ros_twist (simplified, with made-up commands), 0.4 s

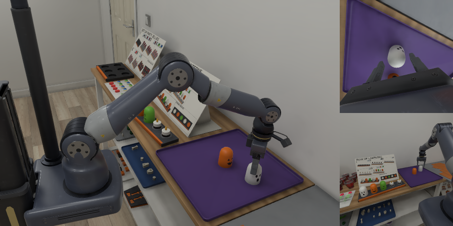R 651 -100 77, 0 0 -100, -64 -77 0, 72. Base. Camera 108 -792 738, 26 84 -48, 96 -28 2

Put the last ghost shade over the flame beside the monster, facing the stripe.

twist: {linear: {x: -0.001, y: 0.000, z: -0.053}, angular: {x: 0.00, y: 0.00, z: 0.00}}
gripper: {position: 0.072}
cmd_vel: {linear: {x: 0.000, y: 0.000}, angular: {z: 0.000}}
